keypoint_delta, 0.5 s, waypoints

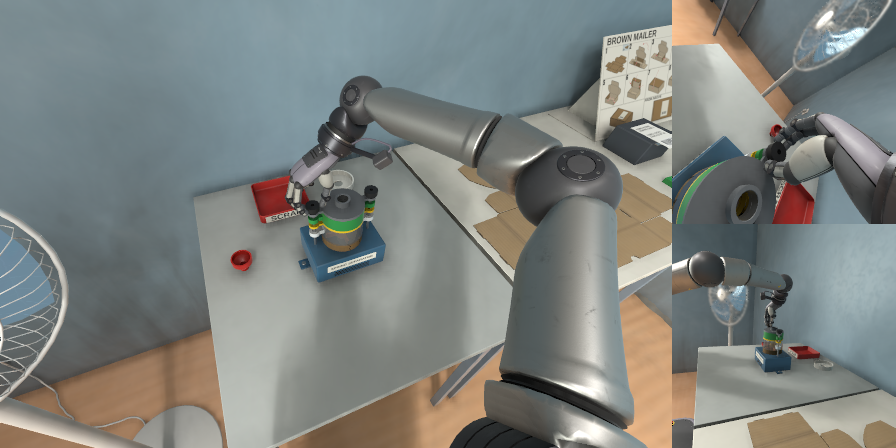R -43 408 418, 1 100 1, -93 1 -38, 24, tips 12 21 104, 21 57 105, 5 57 105, -8 36 47. Base. Head -22 48. Camera 581, 0 74 67, 100 0 0

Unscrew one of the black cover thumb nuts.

R501499500503501455493499542t501496500i500504500m500505500r500498506 B500500500 E501500
